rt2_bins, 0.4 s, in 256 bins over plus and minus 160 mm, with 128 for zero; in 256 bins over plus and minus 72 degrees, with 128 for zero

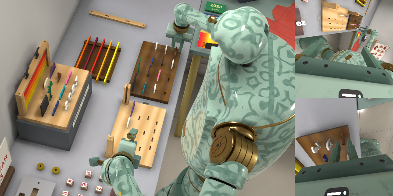R 199 -567 44, 0 0 -100, -100 9 0, 22. L 313 140 298, -9 -77 -64, -7 -63 77, 110. Base. Camera 269 944 1628, 1 -61 -80, -99 -13 9

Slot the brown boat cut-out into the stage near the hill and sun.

0 128 127 110 128 128 128 204 128 128 128 128 128 128 0 128 128 128
